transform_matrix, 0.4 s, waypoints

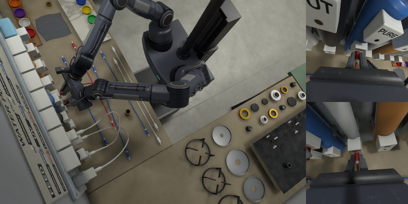R 701 -53 963, 64 14 -76, 0 -98 -17, 14. L 703 36 1047, 65 -27 -72, -1 -94 34, 14. Base. Camera 662 385 2087, -29 -16 -94, -86 48 18
right matrix: 0.770 0.003 0.637 0.701 -0.109 -0.985 0.137 -0.053 0.628 -0.175 -0.758 0.963; gripper: 0.014
left matrix: 0.764 -0.006 0.646 0.703 0.218 -0.939 -0.266 0.036 0.608 0.344 -0.716 1.047; gripper: 0.014
base: 0.000 0.000 0.000

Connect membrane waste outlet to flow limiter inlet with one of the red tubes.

right matrix: 0.772 0.003 0.636 0.699 -0.109 -0.985 0.136 -0.054 0.627 -0.174 -0.760 0.962; gripper: 0.026
left matrix: 0.765 -0.004 0.643 0.701 0.217 -0.939 -0.265 0.036 0.606 0.343 -0.718 1.046; gripper: 0.026
base: -0.001 0.000 0.000
